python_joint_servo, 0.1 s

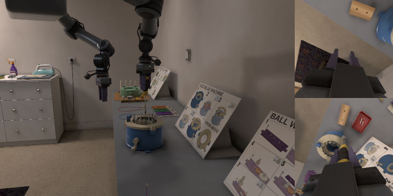R joints 73 -2 -97 62 -76 -12 40, 484 45 268, 0 0 -100, 91 40 1, 30. L joints 50 48 -92 110 -67 -35 145, 310 215 189, 0 0 -100, 0 -100 0, 36. Torso joints 748. Base. Camera -71 -932 473, 49 84 -23, 87 -50 1
right.servo_j([1.271, -0.039, -1.701, 1.078, -1.318, -0.210, 0.693])
right.gripper.move(0.030)
left.servo_j([0.879, 0.838, -1.606, 1.927, -1.169, -0.610, 2.538])
left.gripper.move(0.036)
torso.move(0.748)
base.move(0.000, 0.000, 0.000)

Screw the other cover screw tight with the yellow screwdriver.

right.servo_j([1.271, -0.045, -1.708, 1.060, -1.312, -0.195, 1.153])
right.gripper.move(0.000)
left.servo_j([0.878, 0.838, -1.606, 1.927, -1.169, -0.610, 2.538])
